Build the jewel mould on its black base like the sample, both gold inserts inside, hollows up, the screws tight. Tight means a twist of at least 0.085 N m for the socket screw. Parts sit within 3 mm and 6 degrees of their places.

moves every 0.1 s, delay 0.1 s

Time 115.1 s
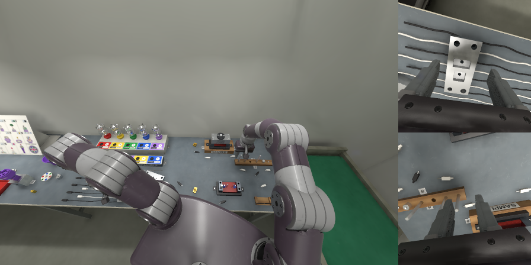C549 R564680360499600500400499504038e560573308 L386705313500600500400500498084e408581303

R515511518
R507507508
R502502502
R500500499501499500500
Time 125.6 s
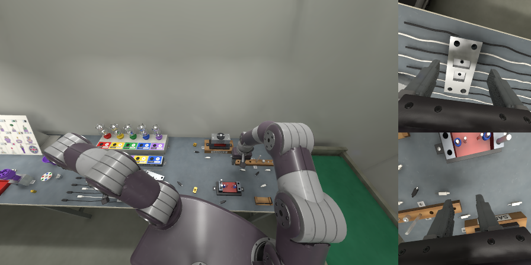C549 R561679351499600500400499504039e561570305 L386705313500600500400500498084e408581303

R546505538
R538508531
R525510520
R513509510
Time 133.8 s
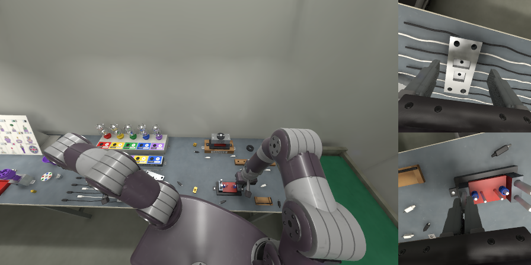C549 R559692318500600501400500503008e559567298 L386705313500600500400500498084e408581304

R501499499
R500498499
R500498498
R500500498
R501503498
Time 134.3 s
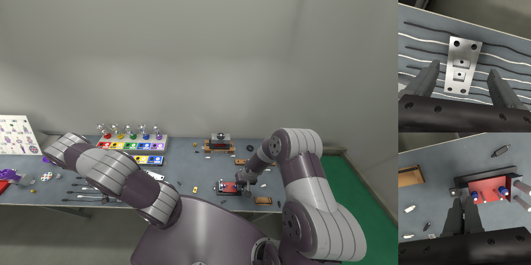C549 R559692318500600501400500503008e558567298 L386705313500600500400500498084e408581303

R501504499
R501505499
R500505500
R500505500
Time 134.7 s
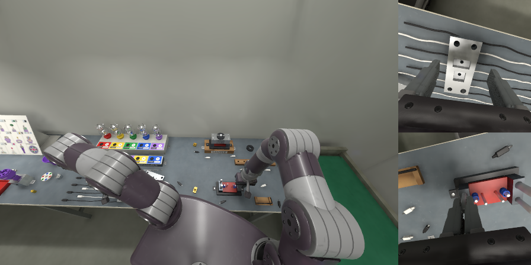C549 R559694317500600501400500503008e559569299 L386705313500600500400500498084e408581303

R500505500
R501505500
R501505500
R500504500
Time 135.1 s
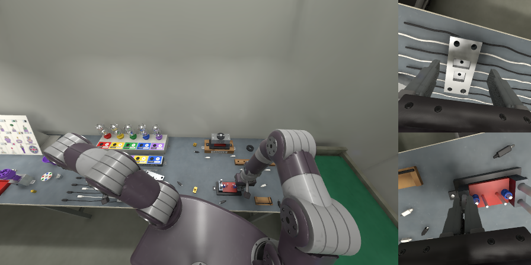C549 R559696318500600500400500503008e559571300 L386705313500600500400500498084e408581304

R501499499
hold
hold
R500500500
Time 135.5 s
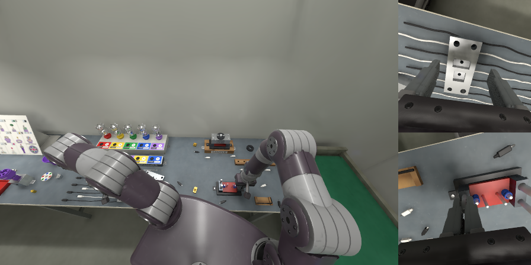C549 R559696317500600501400500503008e559571300 L386705313500600500400500498084e408581303

hold
hold
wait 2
R500501499
hold
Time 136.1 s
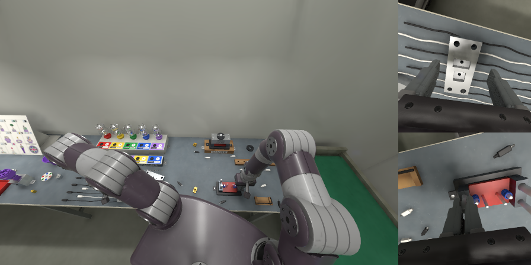C549 R559696318500600500400500503008e559571300 L386705313500600500400500498084e408581304

hold
R501499500
hold
hold
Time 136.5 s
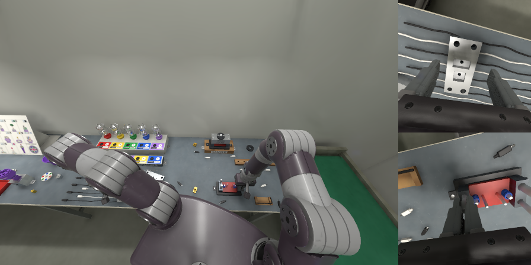C549 R559696318500600500400500503008e559571300 L386705313500600500400500498084e408581304

hold
R500500499500500500531
hold
hold
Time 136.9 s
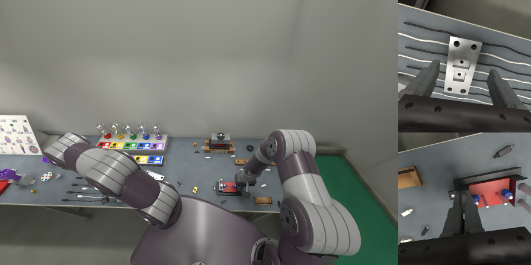C549 R559696318500600500400500503035e559571300 L386705313500600500400500498084e408581304

hold
R501499499
R501493499
R501484499
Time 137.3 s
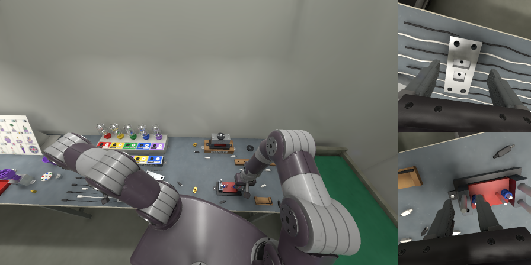C549 R559696317500600500400500503039e559570300 L386705313500600500400500498084e408581303

R501476499
R502473500
R508475508
R518480519500500500500
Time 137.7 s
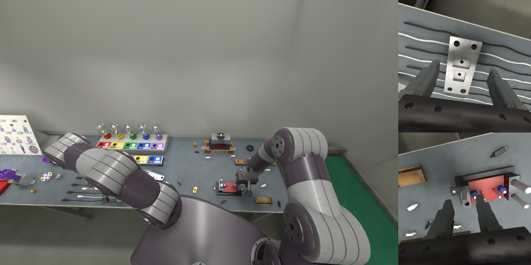C549 R559686318500600500400500503039e559562294 L386705313500600500400500498084e408581304

R529485532
R537488542
R541492547
R543494549
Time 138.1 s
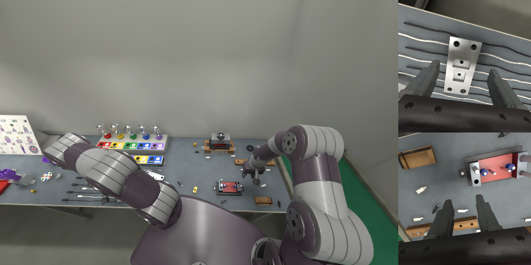C549 R569681330499600500400499503039e565562296 L386705313500600500400500498084e408581304

R544496550
R544498550
R542502547
R539506544
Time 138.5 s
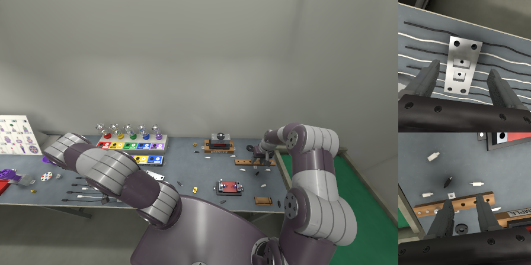C549 R589679353499600500400499503039e577575305 L386705313500600500400500498084e408581303

R530509534
R519511522
R509508511
R503504503
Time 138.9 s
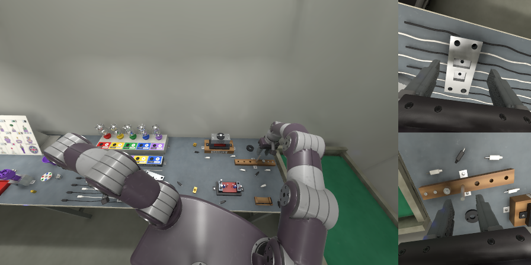C549 R600683365499600500400499503039e581588310 L385705313500600500400500498084e407581303

hold
R500500499501500500500
R501500499501500500480
R501504499
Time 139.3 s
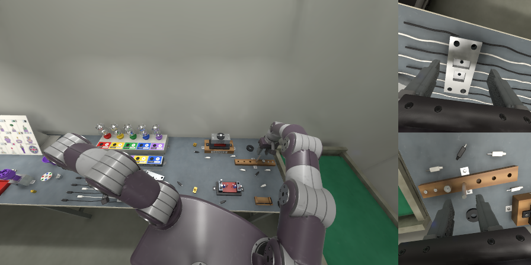C549 R600683366500600501400500503039e581588310 L386705313500600500400500498084e408581303

R501511499
R501519499
R501524499
R500523499
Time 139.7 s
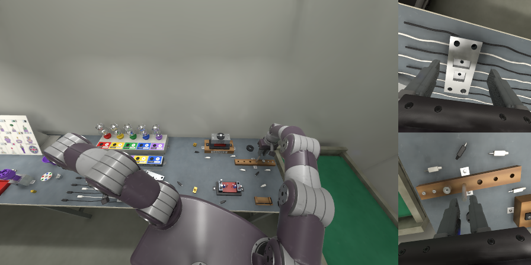C549 R600689366500600501400500503019e582593312 L386705313500600500400500498084e408581303

R500517499
R500509499
R501503499
hold
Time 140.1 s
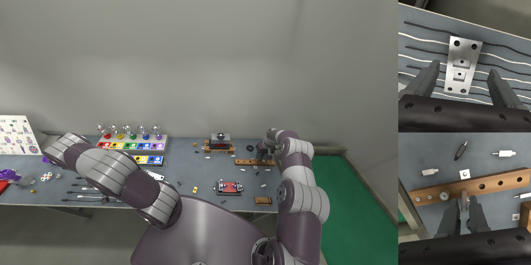C549 R600695366500600501400500503019e582597312 L386705313500600500400500498084e408581303

hold
R500499499500500500480
hold
hold
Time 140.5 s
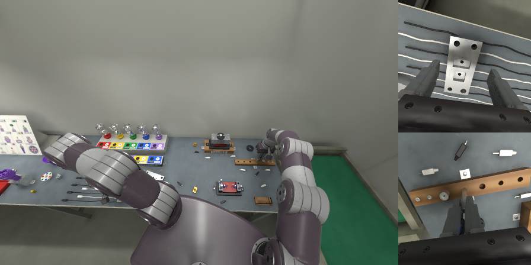C549 R600696366500600501400500503008e582597312 L386705313500600500400500498084e408581303

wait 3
R501489498
R501478498
R499471497
R496471494
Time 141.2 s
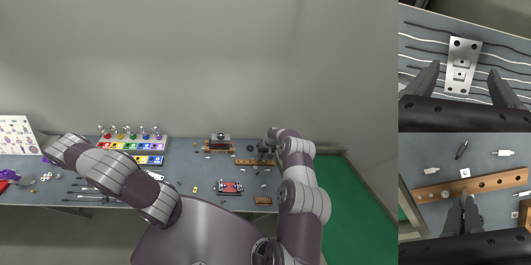C549 R600690366500600501400500503008e581591311 L386705313500600500400500498084e408581303

R486474484
R475477474
R463479463
R457481456
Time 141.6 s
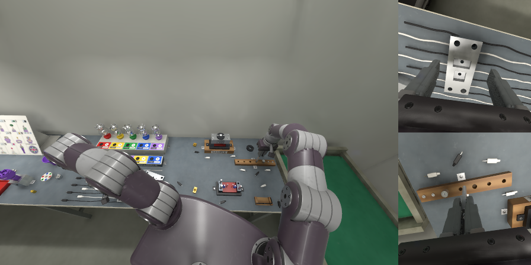C549 R593680359500600501400500503008e576575305 L385705313500600500400500498084e407581303

R454484452
R453488451
R453492451
R455497453
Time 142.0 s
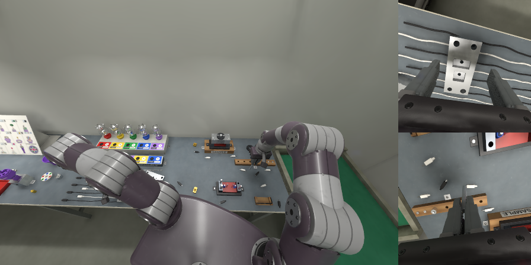C549 R574674340501600502400501503008e565560295 L386705313500600500400500498084e408581304

R462503461
R472509471
R485514483
R495516493
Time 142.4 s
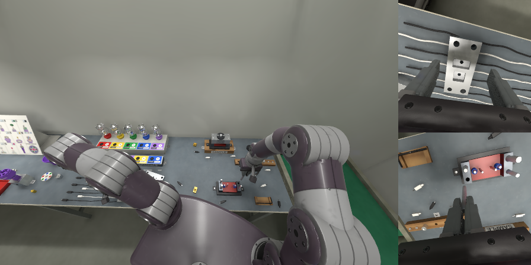C549 R560676326500600501400500503008e559558292 L386705313500600500400500498084e408581304

R500511498
hold
hold
hold
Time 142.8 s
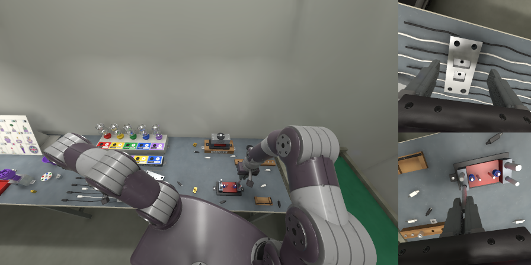C549 R559680325500600501400500503008e558560293 L386705313500600500400500498084e408581303

R500500500
R500501501
R501502501
R501503501
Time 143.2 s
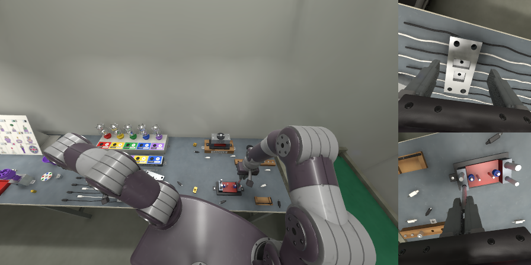C549 R559680325500600501400500503008e558560294 L386705313500600500400500498084e408581304

R501503500
R501503499
R501502499
R500503499
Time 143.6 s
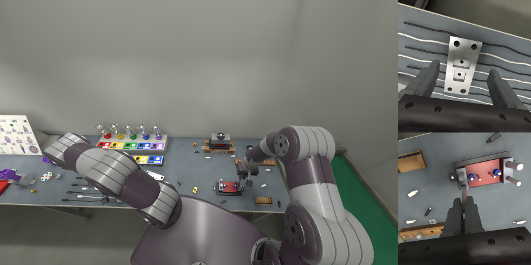C549 R559682326500600501400500503008e558562294 L386705313500600500400500498084e408581303

R500503499
R501504499
R501505499
R501505499
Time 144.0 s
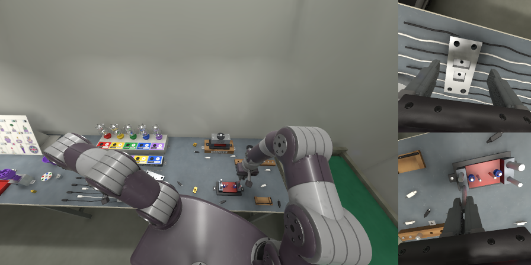C549 R559684326500600501400500503008e558563296 L386705313500600500400500498084e408581304

R500505499
R500505499
R501505499
R501505500
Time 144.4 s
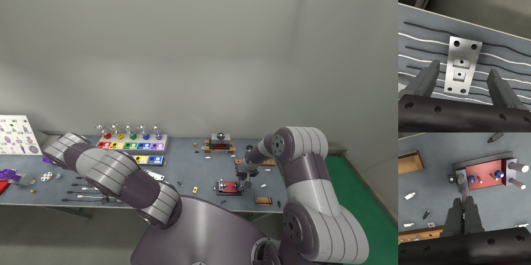C549 R559686326500600501400500503008e558565297 L386705313500600500400500498084e408581303

R501505500
R500504499
R500504499
R501505499
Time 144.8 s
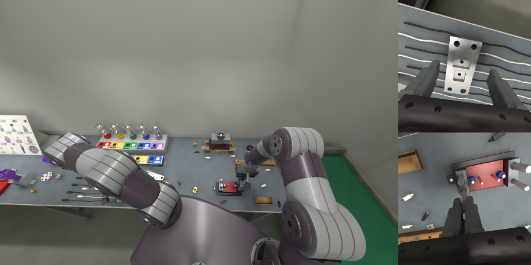C549 R559688326500600501400500503008e558567298 L386705313500600500400500498084e408581303

R501505499
R501505499
R500505499
R501505499
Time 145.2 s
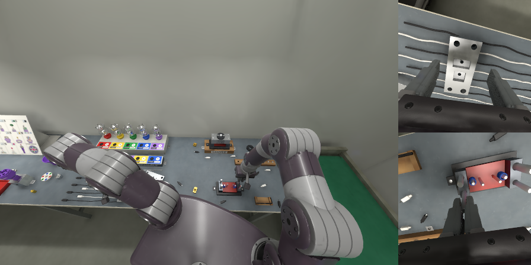C549 R559691326500600501400500503008e559568299 L386705313500600500400500498084e408581303

R501505499
R501505499
R501499499
hold
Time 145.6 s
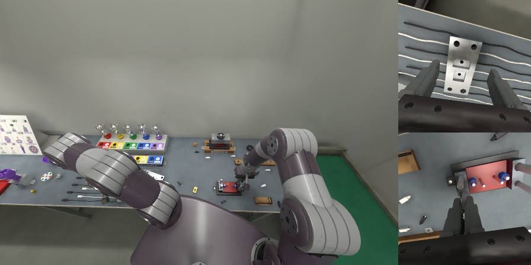C549 R559692326500600501400500503008e559569300 L386705313500600500400500498084e408581304

hold
hold
R500499499
hold
